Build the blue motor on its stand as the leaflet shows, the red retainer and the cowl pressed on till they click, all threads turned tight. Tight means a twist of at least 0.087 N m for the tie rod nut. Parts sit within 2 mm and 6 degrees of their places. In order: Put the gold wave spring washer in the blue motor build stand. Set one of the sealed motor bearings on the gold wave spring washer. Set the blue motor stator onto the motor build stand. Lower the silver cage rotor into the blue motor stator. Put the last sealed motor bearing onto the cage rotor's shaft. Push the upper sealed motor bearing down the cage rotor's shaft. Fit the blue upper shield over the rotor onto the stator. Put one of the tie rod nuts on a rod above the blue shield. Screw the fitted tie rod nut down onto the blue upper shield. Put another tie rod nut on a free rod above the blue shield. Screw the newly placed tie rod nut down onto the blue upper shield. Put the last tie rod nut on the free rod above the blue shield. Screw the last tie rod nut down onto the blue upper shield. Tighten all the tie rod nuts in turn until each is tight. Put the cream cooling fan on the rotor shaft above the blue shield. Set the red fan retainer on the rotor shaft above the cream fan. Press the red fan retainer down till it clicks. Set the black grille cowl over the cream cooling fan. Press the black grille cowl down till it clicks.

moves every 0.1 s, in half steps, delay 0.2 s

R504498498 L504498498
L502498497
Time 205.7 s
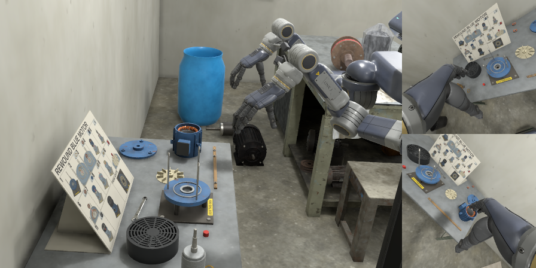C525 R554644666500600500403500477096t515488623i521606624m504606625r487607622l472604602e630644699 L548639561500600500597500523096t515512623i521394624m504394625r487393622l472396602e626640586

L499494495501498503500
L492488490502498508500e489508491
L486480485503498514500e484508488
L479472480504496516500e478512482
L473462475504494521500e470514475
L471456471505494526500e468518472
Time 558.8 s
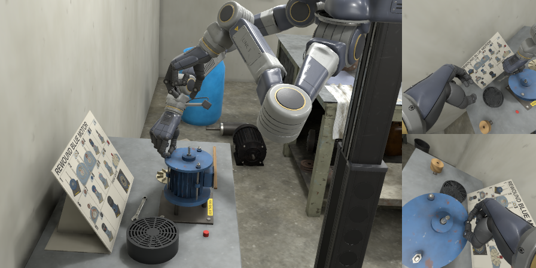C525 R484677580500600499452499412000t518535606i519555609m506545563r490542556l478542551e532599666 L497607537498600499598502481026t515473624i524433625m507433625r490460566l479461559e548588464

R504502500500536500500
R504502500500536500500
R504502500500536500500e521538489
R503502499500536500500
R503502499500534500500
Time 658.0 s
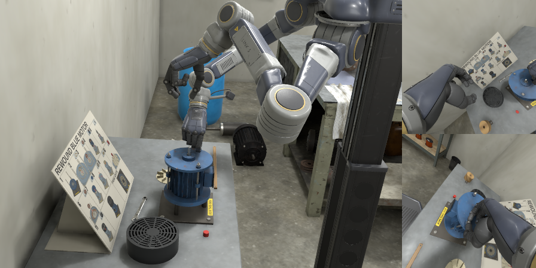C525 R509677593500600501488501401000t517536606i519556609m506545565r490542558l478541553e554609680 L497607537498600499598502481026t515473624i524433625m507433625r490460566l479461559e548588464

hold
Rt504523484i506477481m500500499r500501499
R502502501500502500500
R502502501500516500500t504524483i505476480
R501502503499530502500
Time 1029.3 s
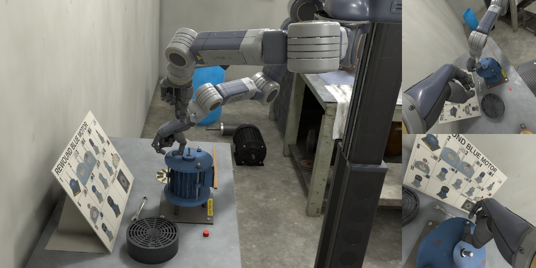C525 R485676580500600500402500521009t517529607i519564608m507543567r490542558l478541553e563636635 L495619529500600500514500401003t515462625i523445625m506444625r490460566l479461559e556552457

Rr500500504l500500503
Rm500501502l500500502
Rr500500502
hold
Rr500500501
R502486501500498500500t500499500
R501468498500494500500
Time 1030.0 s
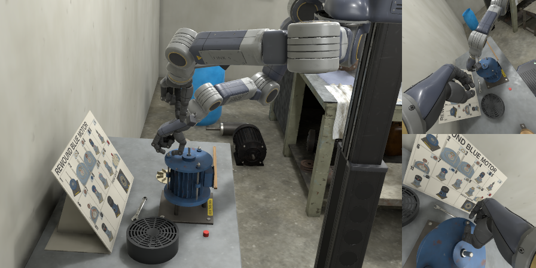C525 R485676580500600500402500521009t517530606i518564608m507544574r490540565l478539559e563636635 L495619529500600500514500401003t515462625i523445625m506444625r490460566l479461559e556552457

R503454488500480500500
R508450475500464500500
R521458466500452500500
R532470466498448499500
R545484468498446499500
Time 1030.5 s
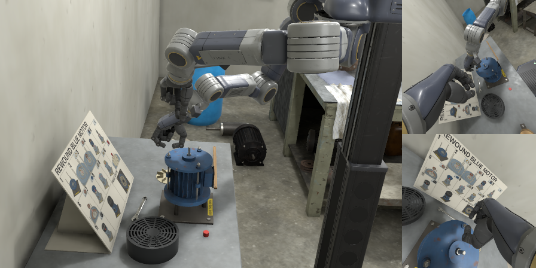C525 R485668577500600500400500505009t517530606i518564608m507544574r490540566l478539559e561635635 L495619529500600500514500401003t515462625i523445625m506444625r490460566l479461559e556552457

R554494472500446500500
R558506477500446500500
R562520479500446500500e539510512
R559532484500448500500e542510508
R550538490500454500500e544508501
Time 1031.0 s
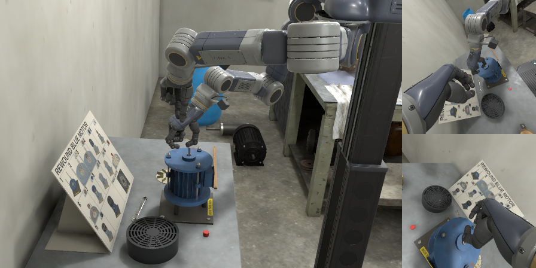C525 R497664568500600500410500456009t517529606i518564608m507544574r490540566l478539559e568637638 L495619529500600500514500401003t515462625i523445625m506444625r490460566l479461559e556552457

R535534495500466500500e534506497
R519524500500478500500e515502498
R508516502500488500500
R502512504500494500500
hold
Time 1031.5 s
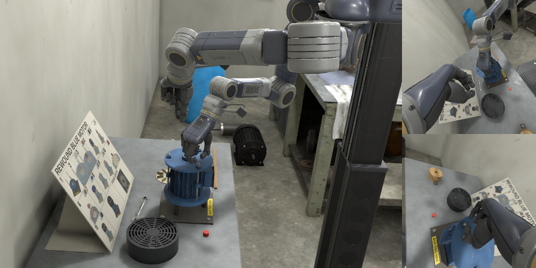C525 R508673565500600500433500426009t517529606i518564608m507544574r490540566l478539559e578639639 L496619529500600500514500401003t515462625i523445625m506444625r490460566l479461559e556552458

hold
R502500501500502500500t500501500
R502508504500504500500
R504514505498504499500
R502510504
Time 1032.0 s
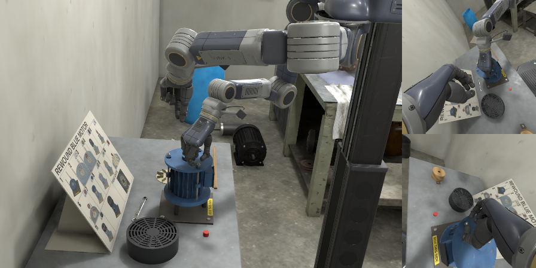C525 R508675565500600500434501425009t517530606i518564608m507544574r490540566l478539559e579639638 L495619529500600500514500401003t515462625i523445625m506444625r490460566l479461559e556552458

R501502503499502502500
hold
hold
Rt500504500i500496500
Ri500495500
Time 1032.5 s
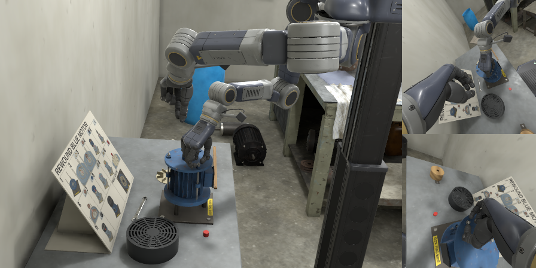C525 R508677566500600500432500426009t517530606i518564608m507544574r490540566l478539559e581639638 L495619529500600500514500401003t515462625i523445625m506444625r490460566l479461559e556552458

R501498503t500504500
Ri500495500
Rt500502500i500495500
Ri501495500
Rt500502500i501495500
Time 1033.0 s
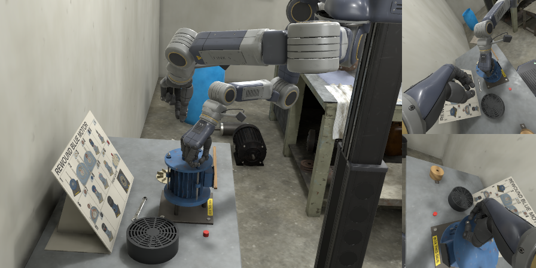C525 R508676566500600500432500426001t517535606i518558608m507544574r490540566l478539559e581639638 L495619529500600500514500401003t515462625i523445625m506444625r490460566l479461559e556552458

Rt500498500i500499499
Rt500501499i500497498r500500499
Rt501503497i501495496m500500497r500500497l501500497
Rt501504498
Rt501505498i501494497m500500497r500500497
Rm500500497r500500497l501501498
Rm500500497l501501498
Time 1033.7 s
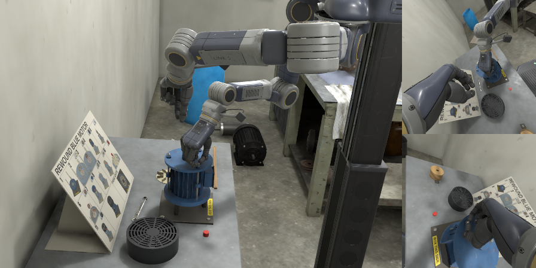C525 R508677566500600500432500426000t518535606i519556608m507544571r490540563l479539557e581639638 L495619529500600500514500401003t515462625i523445625m506444625r490460566l479461559e556552458

Rm500500497r500500497l500500498
Ri501493496m500500497r500500497l500500498
hold
Rm500500497r500501497l500501498
hold
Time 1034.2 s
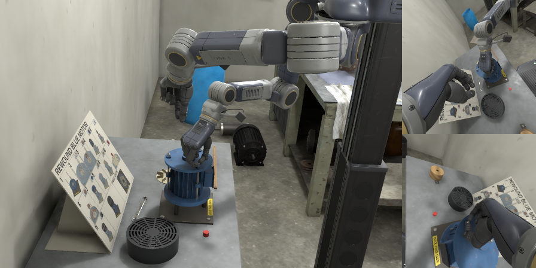C525 R508676566500600500432500426000t517535606i519556608m507544566r491540559l479540553e581639638 L495619529500600500514500401003t515462625i523445625m506444625r490460566l479461559e556552458

Rm500500497l500501498
hold
Rm500501498r499501499l500501499
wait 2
Rt501508495i502490494m500500501r500501500l500500501
Rt501513493i503486491
hold
Rt501514492
Ri503485490m500500499l500500499
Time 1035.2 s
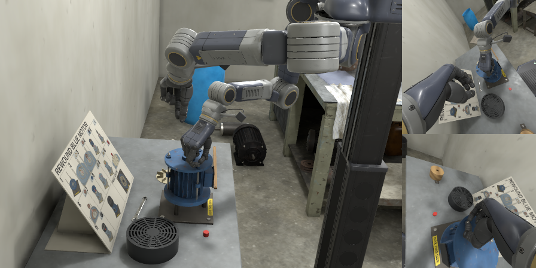C525 R508676566500600500432500426000t517535606i519556608m507545563r490542556l478542552e581639638 L495619529500600500514500401003t515462625i523445625m506444625r490460566l479461559e556552458

hold
Rr500501499
hold
Rt502516490i503483488
Rt503520487i504480485
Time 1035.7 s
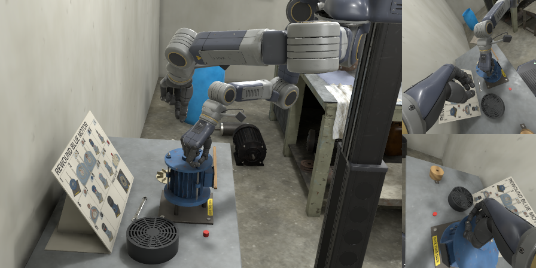C525 R508676566500600500432500426000t517536606i519555609m507545562r490543556l478542551e581639638 L495619529500600500514500401003t515462625i523445625m506444625r490460566l479461559e556552458

Ri504479485
Rt503521486
Ri505479484
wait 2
Rt504524483i506476480
Rt504525482i506476479
